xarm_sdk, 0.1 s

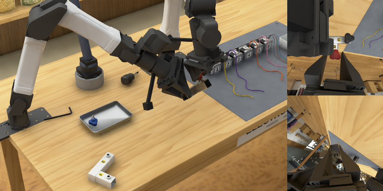R 353 134 98, 42 70 -58, -69 -17 -70, 25. L 350 184 152, 23 11 -97, -9 99 9, 40. Camera 1216 -700 986, -63 49 -60, 60 80 2
right.set_servo_cartesian([353.3, 134.1, 97.6, -129.4, 24.1, -49.3])
right.set_gripper_position(279)
left.set_servo_cartesian([349.7, 184.0, 151.8, 174.5, 13.5, -176.4])
left.set_gripper_position(449)

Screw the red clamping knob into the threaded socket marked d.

right.set_servo_cartesian([353.4, 134.1, 97.6, -129.4, 24.1, -49.3])
right.set_gripper_position(165)
left.set_servo_cartesian([350.1, 182.2, 151.3, 176.8, 13.9, -173.8])
